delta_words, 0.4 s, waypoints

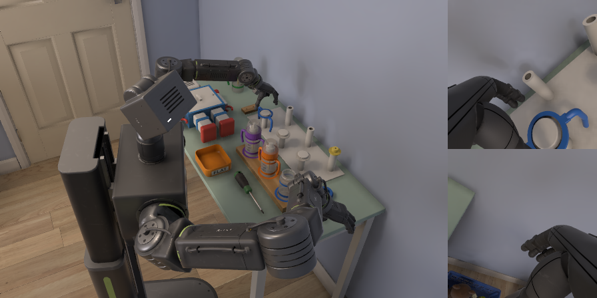R 300 943 728, 0 100 0, 100 0 9, 80, tips 13 -7 104, 18 86 105, 3 86 105, -11 86 102, -24 85 87. L 177 1026 1406, 0 100 0, -90 0 -44, 78, tips 13 6 104, 20 -84 106, 5 -85 106, -9 -34 56, -18 -33 50. Base. Camera 1147, 0 67 74, 100 0 0

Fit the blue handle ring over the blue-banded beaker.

R right 0 tipaway 0 open 1t500499500i500501500r500499500l500500500 L right 2 down 31 near 3 open 1t500500500i500500500m500500500r500500499l500500500 B500500500
